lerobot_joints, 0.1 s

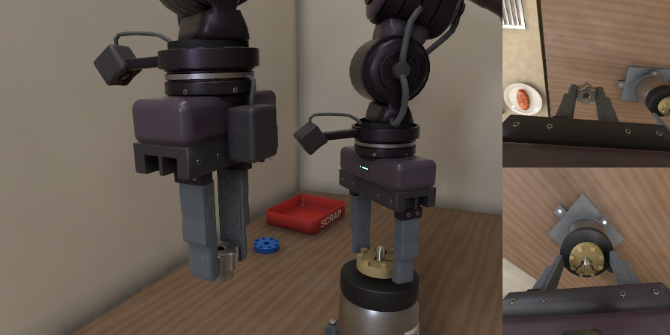R joints -51 144 54 127 -63 18 162, 379 -142 140, 0 0 -100, 25 -97 0, 70. L joints 123 -4 -126 67 -68 44 123, 560 -7 219, 0 0 -100, -59 -80 0, 28. Torso joints 731. Base. Camera 552 300 358, -6 -97 -23, -100 7 -3
{"right_j1.pos": -51.1, "right_j2.pos": 144.4, "right_j3.pos": 53.8, "right_j4.pos": 127.4, "right_j5.pos": -62.5, "right_j6.pos": 17.5, "right_j7.pos": 161.7, "right_grip.pos": 64, "left_j1.pos": 123.2, "left_j2.pos": -3.7, "left_j3.pos": -125.8, "left_j4.pos": 67.2, "left_j5.pos": -68.1, "left_j6.pos": 44.4, "left_j7.pos": 122.5, "left_grip.pos": 25, "t1.pos": 731.4, "forward.pos": 0.0, "left.pos": 0.0, "turn_left.pos": 0.0}

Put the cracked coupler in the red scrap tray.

{"right_j1.pos": -51.0, "right_j2.pos": 144.3, "right_j3.pos": 53.7, "right_j4.pos": 127.3, "right_j5.pos": -62.5, "right_j6.pos": 17.6, "right_j7.pos": 161.5, "right_grip.pos": 27, "left_j1.pos": 123.2, "left_j2.pos": -3.7, "left_j3.pos": -125.8, "left_j4.pos": 67.1, "left_j5.pos": -68.1, "left_j6.pos": 44.5, "left_j7.pos": 122.5, "left_grip.pos": 1, "t1.pos": 731.4, "forward.pos": 0.0, "left.pos": 0.0, "turn_left.pos": 0.0}
